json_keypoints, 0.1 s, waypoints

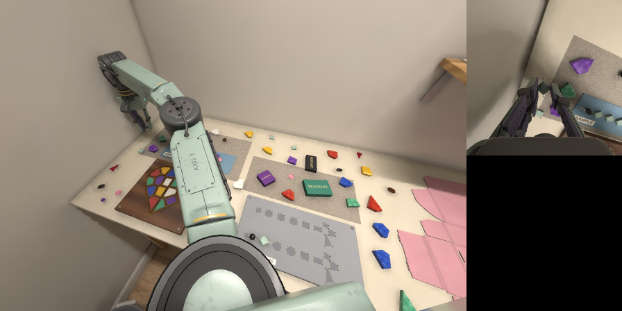R 871 250 845, 0 0 -100, -14 -99 0, 22. Base. Head -11 49. Camera 233 -15 1292, 65 -13 -75, -20 -98 0
{"arm": {"points": [871.1, 250.4, 964.6, 874.4, 270.9, 844.6, 868.5, 229.0, 844.7]}, "base": [0.0, 0.0, 0.000], "head": [-0.198, 0.847]}

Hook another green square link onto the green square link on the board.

{"arm": {"points": [871.2, 250.1, 964.1, 874.4, 269.2, 844.0, 868.6, 230.2, 844.1]}, "base": [-9.4, -12.6, 0.000], "head": [-0.181, 0.843]}
